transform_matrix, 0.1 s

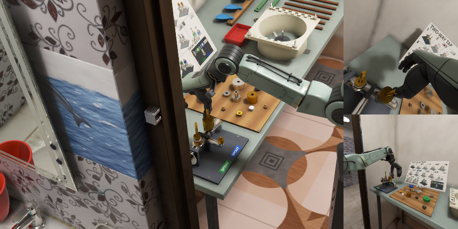R 226 535 104, 0 0 -100, 41 91 0, 64, tips 19 17 149, 31 100 150, 8 100 150, -13 49 80. Camera -1084 283 1347, 71 18 -68, 15 -98 -10
matrix: -0.914 0.407 -0.002 0.226 0.407 0.914 0.000 0.535 0.002 -0.001 -1.000 0.104; gripper: 0.064; thumb: 0.019 0.017 0.149; index: 0.031 0.100 0.150; middle: 0.008 0.100 0.150; ring: -0.013 0.049 0.080

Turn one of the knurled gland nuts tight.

matrix: -0.914 0.405 0.002 0.207 0.405 0.914 0.001 0.510 -0.001 0.002 -1.000 0.104; gripper: 0.069; thumb: 0.019 0.012 0.149; index: 0.030 0.101 0.150; ring: -0.013 0.048 0.079
